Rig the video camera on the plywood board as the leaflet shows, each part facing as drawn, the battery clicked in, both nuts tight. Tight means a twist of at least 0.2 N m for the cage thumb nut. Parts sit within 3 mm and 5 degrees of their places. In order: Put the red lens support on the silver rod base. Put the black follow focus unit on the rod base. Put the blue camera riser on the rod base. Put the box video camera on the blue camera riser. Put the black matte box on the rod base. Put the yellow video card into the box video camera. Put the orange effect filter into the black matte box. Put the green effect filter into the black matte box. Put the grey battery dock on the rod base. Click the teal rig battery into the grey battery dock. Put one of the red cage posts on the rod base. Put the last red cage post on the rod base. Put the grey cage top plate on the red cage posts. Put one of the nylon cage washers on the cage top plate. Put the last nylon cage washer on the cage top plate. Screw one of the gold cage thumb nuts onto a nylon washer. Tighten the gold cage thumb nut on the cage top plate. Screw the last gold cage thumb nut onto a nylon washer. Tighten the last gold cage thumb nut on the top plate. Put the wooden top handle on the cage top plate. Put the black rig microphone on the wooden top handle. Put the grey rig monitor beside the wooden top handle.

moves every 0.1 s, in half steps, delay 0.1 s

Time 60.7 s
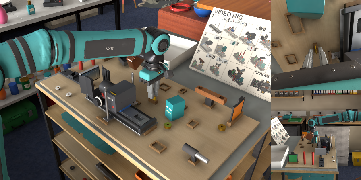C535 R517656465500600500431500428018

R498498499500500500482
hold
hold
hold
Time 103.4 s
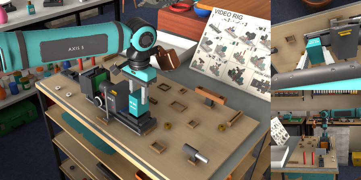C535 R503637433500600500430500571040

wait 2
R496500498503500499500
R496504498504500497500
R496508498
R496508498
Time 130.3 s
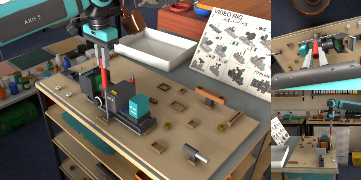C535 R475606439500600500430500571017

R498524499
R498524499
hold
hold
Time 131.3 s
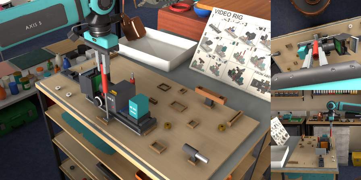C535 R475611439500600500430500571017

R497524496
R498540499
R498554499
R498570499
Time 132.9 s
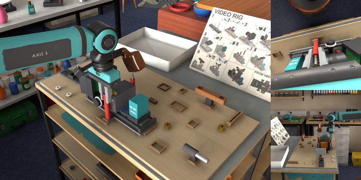C535 R475640439500600500430500571017

R498502499500500500506
hold
hold
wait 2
R499474497
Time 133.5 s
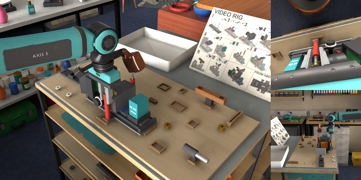C535 R475641439500600500430500571023

R498448499
R498416499
R497400501
R490400510500492500500
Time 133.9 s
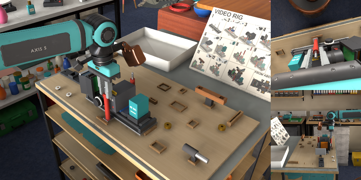C535 R475633439500600500430500571023

R482412525500484500500
R466428550500466500500
R453446575500452500512
R434464603499434502500
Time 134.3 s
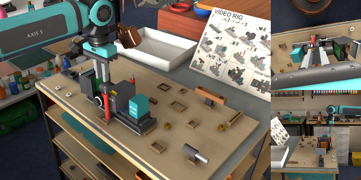C535 R472619444501600500423500563023

R423484622499422502515
R415502634499414502500
R412516639502412501512
R412530639502412501500
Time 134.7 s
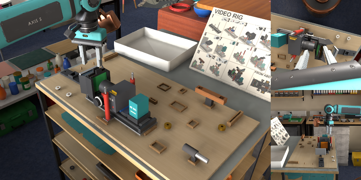C535 R461617463501600499404501526057

R413542637502412501500
R414554635502414501500
R416562632501414503500
R418572628501418503500
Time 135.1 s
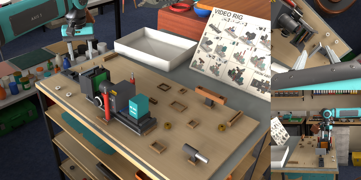C535 R447623485501600499402501478059

R423582622501422503500
R429594612502430501500
R439600597502438501500
R451600574502452501500
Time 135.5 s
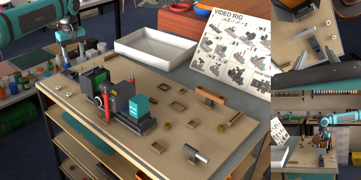C535 R436636504501600499420500440059

R467596553502466501500
R480580528502480501500
R491566513
R495540504502496501500
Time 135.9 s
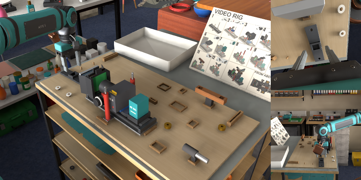C535 R430651513501600500433500426059

R498520499
hold
hold
hold
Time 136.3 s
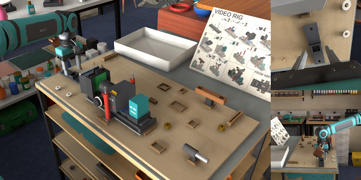C535 R430655513500600500434500425059

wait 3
R501498498
hold
hold
R502514496
R502528496499498502500
R502538496
R501534498
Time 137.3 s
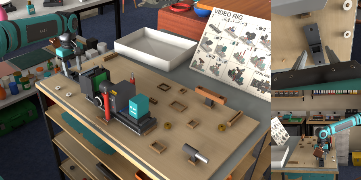C535 R430657513500600500434500425059

R501522498
hold
hold
R499498497500500500460
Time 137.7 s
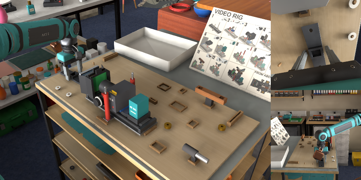C535 R430662513499600500434499425059

R499498497500500500460
R499498497500500500460
R500498500500500500490
R500498500500500500490
R501498498500500500490
R499498497
hold
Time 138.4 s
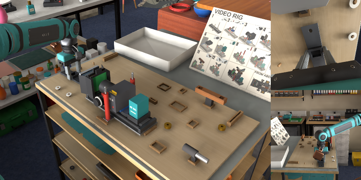C535 R430662513500600500434500425043

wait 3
R501476498
R501450498
R502410496500502500500
R505380491500506500500
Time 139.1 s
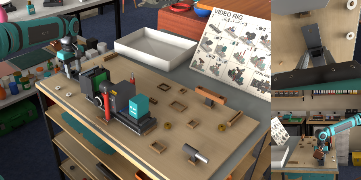C535 R431658513500600500434499425043

R519360476500518500500
R537354456500532500500
R560362430500550500500
R577378412500564500500
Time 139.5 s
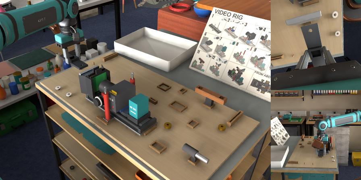C535 R434637509499600500426499432043

R590398396501574498500
R599414387501582498500
R604430381499586497500
R609442377498590499500
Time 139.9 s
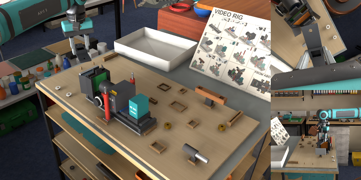C535 R448621493499600501406499467043

R611456373498592499500
R612466372498594499500
R612478372498594499500
R610490375496592498500
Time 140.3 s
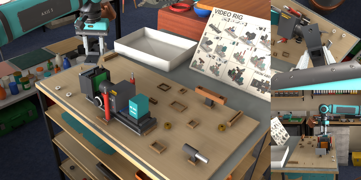C535 R465614474499600501401499517043

R602504387496584498500
R589518398496576498500
R570532420499560497500
R551544439499544497500
